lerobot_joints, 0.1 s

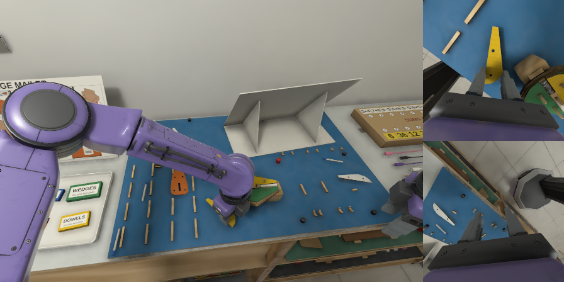R joints 144 103 47 128 40 131 97, 360 -400 146, 0 0 -100, -91 42 0, 49. L joints 114 5 56 104 -53 -65 -31, 397 -32 38, 1 0 -100, 72 -69 1, 35. Torso joints 726. Base. Camera 131 5 623, 69 4 -72, 6 -100 0
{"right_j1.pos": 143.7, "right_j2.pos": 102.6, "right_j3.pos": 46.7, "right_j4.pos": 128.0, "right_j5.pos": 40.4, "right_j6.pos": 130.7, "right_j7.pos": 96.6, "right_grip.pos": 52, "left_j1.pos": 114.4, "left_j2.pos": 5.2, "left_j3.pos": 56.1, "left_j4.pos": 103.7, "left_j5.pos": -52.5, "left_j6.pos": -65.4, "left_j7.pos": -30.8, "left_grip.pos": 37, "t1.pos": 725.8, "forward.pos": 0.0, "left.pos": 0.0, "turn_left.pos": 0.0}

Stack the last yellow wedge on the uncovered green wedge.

{"right_j1.pos": 143.8, "right_j2.pos": 102.4, "right_j3.pos": 46.6, "right_j4.pos": 127.9, "right_j5.pos": 40.5, "right_j6.pos": 130.6, "right_j7.pos": 96.7, "right_grip.pos": 52, "left_j1.pos": 115.1, "left_j2.pos": 8.0, "left_j3.pos": 62.1, "left_j4.pos": 102.6, "left_j5.pos": -47.5, "left_j6.pos": -74.0, "left_j7.pos": -47.5, "left_grip.pos": 28, "t1.pos": 725.7, "forward.pos": 0.0, "left.pos": 0.0, "turn_left.pos": 0.0}
